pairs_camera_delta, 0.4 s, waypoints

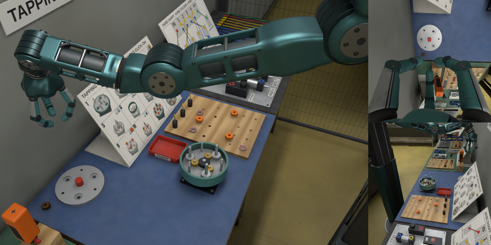R -339 -14 842, 1 74 68, 60 54 -59, 29, tips 0 -26 152, 19 11 151, -19 11 151. Base. Camera 846, -1 -73 -68

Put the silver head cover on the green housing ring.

position x=-1 y=+8 z=+7 rotation rx=+0.0 ry=-0.1 rz=+0.0 grip=+10 thumb thumb_x=+0 thumb_y=-2 thumb_z=+1 index index_x=+5 index_y=+3 index_z=+2 middle middle_x=-5 middle_y=+3 middle_z=+2 | base forward=+0 left=+0 turn_left=+0.0
